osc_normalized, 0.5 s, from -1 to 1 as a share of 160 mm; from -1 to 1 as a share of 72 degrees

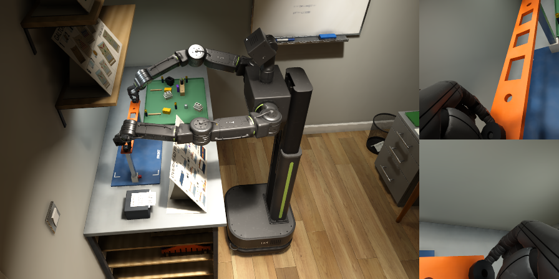R 715 -201 257, 0 0 -100, 73 -69 0, 14, tips 12 20 104, 12 57 106, 6 36 54, -8 33 49, -18 33 44. L 726 159 256, -1 0 -100, -68 73 0, 13, tips 14 -21 104, 13 -57 105, 6 -37 54, -8 -34 49, -18 -34 44. Base. Camera 412 1325 1386, -5 -72 -69, -100 8 -2

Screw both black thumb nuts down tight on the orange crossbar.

[-0.002, -0.002, 0.000, 0.001, -0.002, 0.187, 0.44, 0.001, -0.061, 0.001, 0.001, 0.066, 0.003, 0.000, 0.000, 0.012, 0.000, 0.000, 0.006, -0.003, 0.002, 0.009, -0.003, 0.004, 0.001, 0.006, -0.001, 0.190, 0.50, 0.002, 0.055, 0.007, -0.003, -0.054, 0.006, 0.000, 0.000, 0.000, 0.000, 0.000, 0.000, 0.000, 0.000, 0.000, 0.000, 0.000, 0.000]
